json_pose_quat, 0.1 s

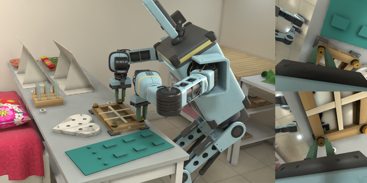R 425 -80 54, 1 -1 -100, 98 20 1, 24. L 359 170 52, 0 1 -100, 90 43 0, 23. Base. Camera 708 1622 727, -21 -92 -34, -98 21 3
{"right": {"position": [0.425, -0.080, 0.054], "rotation": [0.006, 0.631, 0.775, 0.002], "gripper": 0.024}, "left": {"position": [0.359, 0.170, 0.052], "rotation": [0.004, -0.534, -0.845, -0.002], "gripper": 0.023}, "base": [0.000, 0.000, 0.000]}

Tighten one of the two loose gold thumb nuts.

{"right": {"rotation": [0.006, 0.472, 0.882, 0.003], "gripper": 0.035}, "left": {"position": [0.359, 0.169, 0.053], "rotation": [0.000, -0.359, -0.933, -0.002], "gripper": 0.035}}
